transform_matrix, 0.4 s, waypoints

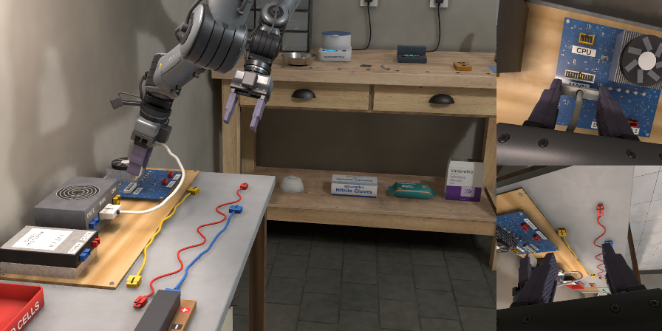R 243 -155 144, 16 56 -81, -99 5 -15, 59. L 437 29 74, 34 3 -94, 9 -100 0, 46. Base. Camera -165 1339 562, 24 -92 -33, -97 -25 0
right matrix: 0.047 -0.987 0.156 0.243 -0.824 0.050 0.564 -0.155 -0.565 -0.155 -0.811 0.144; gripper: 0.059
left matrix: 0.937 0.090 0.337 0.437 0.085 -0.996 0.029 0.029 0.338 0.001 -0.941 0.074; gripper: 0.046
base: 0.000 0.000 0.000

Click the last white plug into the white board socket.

right matrix: 0.049 -0.986 0.157 0.242 -0.824 0.049 0.564 -0.155 -0.564 -0.156 -0.811 0.144
left matrix: 0.937 0.087 0.339 0.442 0.083 -0.996 0.026 0.028 0.340 0.004 -0.940 0.067; gripper: 0.036
